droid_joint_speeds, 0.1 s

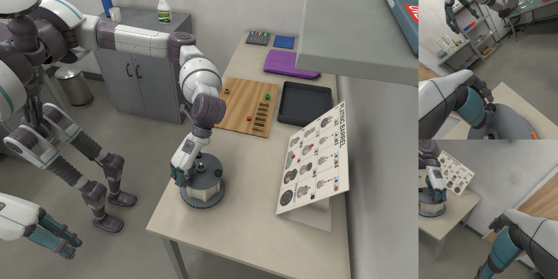R joints 26 66 36 129 72 -98 23, 516 -496 339, 0 0 -100, 100 0 0, 119, tips 21 -14 152, 30 130 154, 6 130 155. L joints 106 18 -82 83 105 -67 -47, 704 -158 160, 0 0 -100, 28 96 0, 21, tips 22 -37 153, 34 -79 154, 8 -78 154. Torso joints 444. Base. Camera 915 -585 844, -20 65 -73, 96 27 -2

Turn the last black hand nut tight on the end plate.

[0.00, 0.01, -0.02, -0.01, 0.00, 0.01, 0.00, 0.00, 0.000, 0.000, 0.000, 0.000, 0.000, 0.000, 0.000, 0.000, 0.000, 0.20, 0.20, -0.24, 0.47, -0.68, 0.55, 1.69, 0.77, -0.003, 0.047, 0.010, 0.000, -0.031, 0.000, 0.000, -0.031, -0.001, -0.001, 0.000, 0.000, 0.00]
